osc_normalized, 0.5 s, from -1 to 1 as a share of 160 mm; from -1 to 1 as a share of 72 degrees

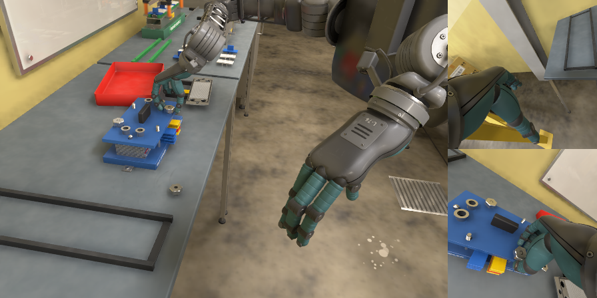R 446 -367 87, 0 1 -100, 60 -80 -1, 33, tips 15 23 124, 24 71 125, 6 70 125, -10 40 66. L 496 235 229, 0 0 -100, -100 0 0, 96, tips 15 12 123, 21 -106 124, 4 -106 125, -12 -107 122. Base. Camera 792 433 533, -46 -69 -56, -85 53 5

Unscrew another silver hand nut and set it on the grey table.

[0.001, 0.001, 0.008, -0.004, 0.003, -0.329, 0.54, -0.002, 0.012, -0.005, -0.007, -0.014, -0.005, 0.001, -0.007, -0.004, 0.000, 0.000, 0.000, 0.000, 0.000, 0.000, 0.000, 0.000, 0.000, -1.00, 0.000, 0.000, 0.000, 0.000, 0.000, 0.000, 0.000, 0.000, 0.000, 0.000, 0.000, 0.000, 0.000, 0.000, 0.000]
